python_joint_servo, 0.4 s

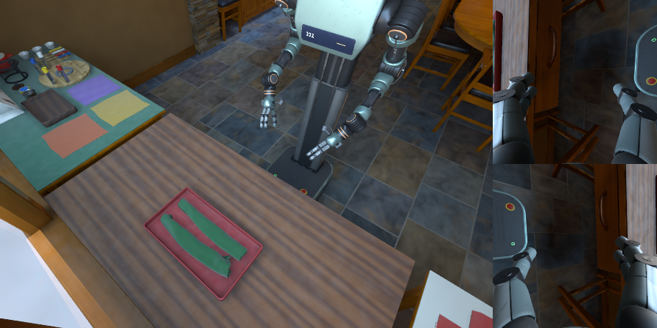R joints -48 2 116 39 -41 -30, 257 -148 817, 51 41 -76, 83 0 56, 121, tips 0 -69 146, 12 68 147, -12 68 147. L joints -43 1 111 43 -37 -36, 284 145 803, 56 -41 -72, -78 0 -62, 120, tips 0 69 145, 12 -68 147, -12 -68 147. Torso joints 825. Base. Camera 1111 364 1724, -49 -38 -78, -62 79 0
right.servo_j([-0.829, 0.026, 2.032, 0.674, -0.715, -0.516])
right.gripper.move(0.121)
right.move_thumb(0.000, -0.069, 0.146)
right.move_index(0.012, 0.068, 0.147)
right.move_middle(-0.012, 0.068, 0.147)
left.servo_j([-0.753, 0.015, 1.929, 0.758, -0.648, -0.635])
left.gripper.move(0.120)
left.move_thumb(0.000, 0.069, 0.145)
left.move_index(0.012, -0.068, 0.147)
left.move_middle(-0.012, -0.068, 0.147)
torso.move(0.825)
base.move(0.000, 0.000, 0.000)

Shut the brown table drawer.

finish()
